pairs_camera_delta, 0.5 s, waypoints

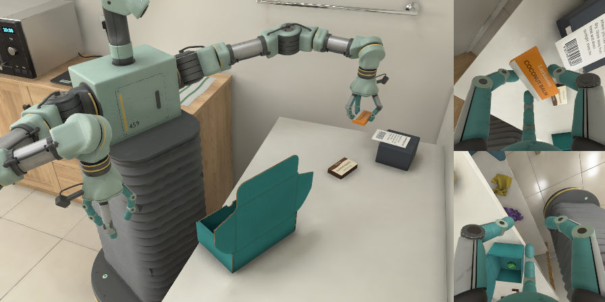R -265 167 947, 8 85 52, -22 -49 84, 56, tips 0 -36 146, 31 18 146, -31 18 147. L 474 -130 1454, 3 83 56, 82 30 -48, 47, tips 0 41 147, 21 -15 145, -24 -15 144. Base. Camera 848, -3 -83 -56

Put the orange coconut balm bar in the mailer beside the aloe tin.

R: position x=+0 y=+0 z=+0 rotation rx=+0.1 ry=-0.1 rz=+0.1 grip=+1 thumb thumb_x=+0 thumb_y=+0 thumb_z=+0 index index_x=+0 index_y=+0 index_z=+0 middle middle_x=+0 middle_y=+0 middle_z=+0 | L: position x=-16 y=+6 z=-16 rotation rx=+0.1 ry=+0.3 rz=+0.5 grip=-15 thumb thumb_x=+0 thumb_y=-16 thumb_z=-4 index index_x=+1 index_y=+12 index_z=-2 middle middle_x=-3 middle_y=+10 middle_z=-1 | base forward=+0 left=+0 turn_left=+0.0
